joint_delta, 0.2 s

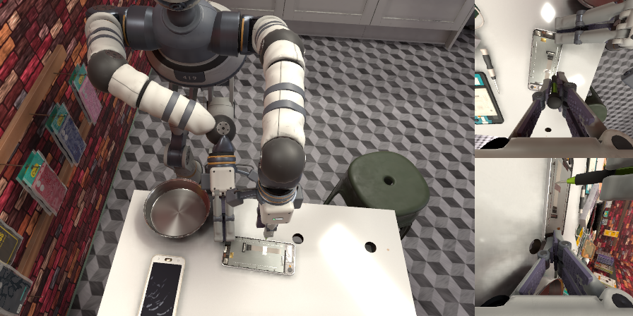R joints 138 -16 65 74 54 64 10, 579 156 23, 82 11 -56, 55 8 83, 0. L joints 155 6 9 39 -11 -86 100, 585 247 92, 0 0 -100, -99 -15 0, 10. Torso joints 308. Camera 891 196 745, -59 -3 -81, -8 100 2

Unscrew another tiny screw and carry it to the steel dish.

R496498499496503498496500 L489509539484463486243490
